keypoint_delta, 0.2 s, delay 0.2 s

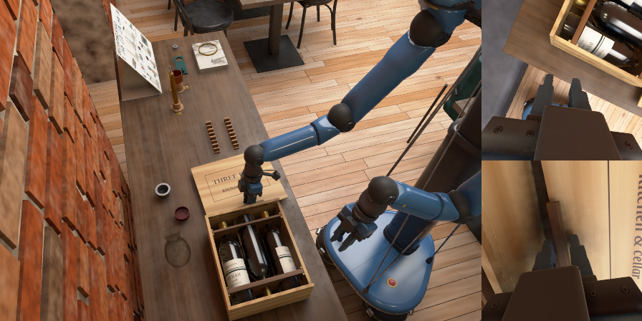R 30 1215 736, -8 97 -25, -33 21 92, 25. L 288 1023 488, -34 92 -21, -52 0 85, 25. Base. Camera 1264, 0 79 61, 100 0 0

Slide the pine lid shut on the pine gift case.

R505504509482500503482497503 L500500500 B500500500
